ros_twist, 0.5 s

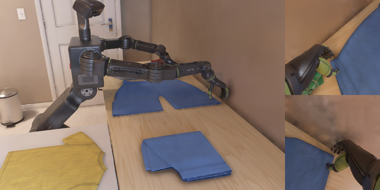R 737 -230 817, 0 1 -100, 100 -1 0, 49, tips 15 15 125, 21 79 125, 4 79 125, -12 80 122, -27 82 109. L 621 200 805, -1 1 -100, -100 0 1, 50, tips 15 -14 125, 21 -79 125, 4 -79 125, -12 -80 122, -28 -82 109. Base. Camera 61 -1418 1423, 18 89 -41, 98 -20 -2

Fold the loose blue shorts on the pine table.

right_twist: {linear: {x: 0.001, y: -0.001, z: -0.012}, angular: {x: 0.00, y: 0.00, z: 0.00}}
right_gripper: {position: 0.050}
right_thumb: {thumb_x: 0.000, thumb_y: 0.000, thumb_z: 0.000}
right_index: {index_x: 0.000, index_y: 0.000, index_z: 0.000}
right_middle: {middle_x: 0.000, middle_y: 0.000, middle_z: 0.000}
right_ring: {ring_x: 0.000, ring_y: 0.000, ring_z: 0.000}
right_little: {little_x: 0.000, little_y: 0.000, little_z: 0.000}
left_twist: {linear: {x: 0.000, y: 0.002, z: -0.012}, angular: {x: 0.00, y: 0.00, z: 0.00}}
left_gripper: {position: 0.050}
left_thumb: {thumb_x: 0.000, thumb_y: 0.000, thumb_z: 0.000}
left_index: {index_x: 0.000, index_y: 0.000, index_z: 0.000}
left_middle: {middle_x: 0.000, middle_y: 0.000, middle_z: 0.000}
left_ring: {ring_x: 0.000, ring_y: 0.000, ring_z: 0.000}
left_little: {little_x: 0.000, little_y: 0.000, little_z: 0.000}
cmd_vel: {linear: {x: 0.000, y: 0.000}, angular: {z: 0.000}}
